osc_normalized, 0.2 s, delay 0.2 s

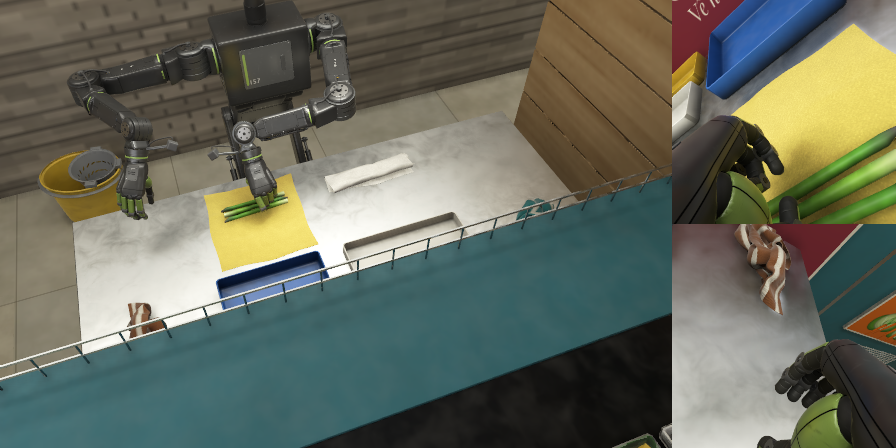R 434 -459 966, 1 -1 -100, 87 -49 1, 42, tips 15 18 125, 21 75 126, 4 75 125, -13 76 122, -27 78 109. L 463 -147 886, 0 1 -100, -100 -8 0, 11, tips 18 -28 107, 17 -66 108, 6 -43 74, -10 -40 66, -22 -39 59. Base. Camera 1621 -279 2164, -61 19 -77, 33 94 -2

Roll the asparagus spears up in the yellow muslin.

[0.000, 0.000, 0.000, 0.000, 0.000, 0.000, 0.13, 0.000, 0.000, 0.000, 0.000, 0.000, 0.000, 0.000, 0.000, 0.000, 0.000, 0.000, 0.000, 0.000, 0.000, 0.000, -0.105, 0.189, 0.062, -0.013, -0.011, -0.037, 0.77, 0.000, 0.000, 0.000, 0.000, 0.000, 0.000, 0.000, 0.000, 0.000, 0.000, 0.000, 0.000, 0.000, 0.000, 0.000, 0.000, 0.000, 0.000]
